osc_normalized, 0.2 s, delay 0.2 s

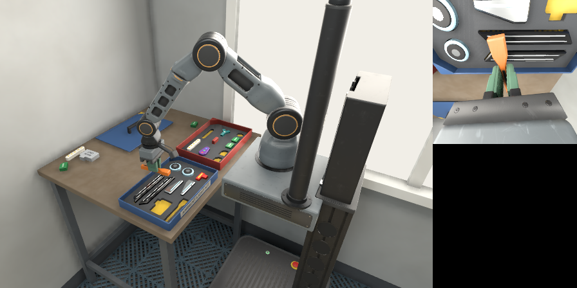R 478 183 904, 0 1 -100, -18 98 1, 11. Base. Camera -167 857 1606, 41 -73 -55, -87 -49 1

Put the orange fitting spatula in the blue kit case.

[-0.243, 0.138, -0.001, 0.002, 0.002, 0.536, 1.00, 0.000, 0.000, 0.000]
